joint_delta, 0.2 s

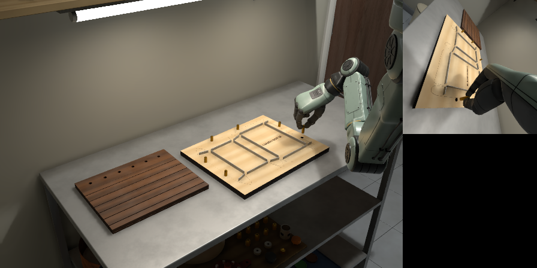R joints 43 24 93 43 -106 -99, 567 -272 73, 31 -15 -94, 43 90 0, 0, tips 20 44 148, 22 68 150, 8 54 77, -13 51 68. Torso joints 639. Camera -299 771 798, 71 -49 -50, -57 -82 -1

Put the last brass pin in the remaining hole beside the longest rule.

R501495490497510489500t501507498i501492497m500500500r500500501
